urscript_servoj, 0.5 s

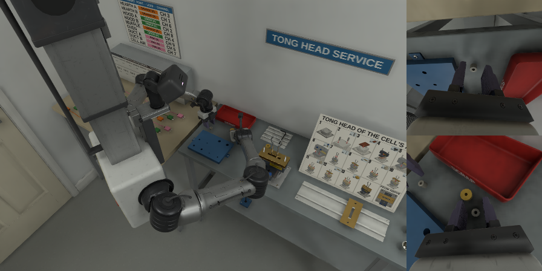R joints 73 5 -98 71 -99 26 -5, 582 170 26, 25 73 -64, 95 -32 0, 34. L joints 69 59 -84 106 -101 78 -31, 488 305 39, 2 -9 -100, 98 20 0, 34. Torso joints 330. Base. Camera -13 -735 1215, 27 62 -74, 87 -48 -8
servoj([1.2767, 0.0895, -1.7151, 1.2406, -1.7233, 0.4478, -0.0932]) # right
rq_move(164) # right
servoj([1.2082, 1.0258, -1.4591, 1.8585, -1.7611, 1.3545, -0.5427]) # left
rq_move(164) # left
set_torso([0.330])
set_base([0.000, 0.000, 0.0000])

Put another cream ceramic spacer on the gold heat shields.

servoj([1.2762, 0.0860, -1.7203, 1.2377, -1.7379, 0.4446, -0.0846]) # right
rq_move(255) # right
set_base([0.000, 0.000, 0.0003])
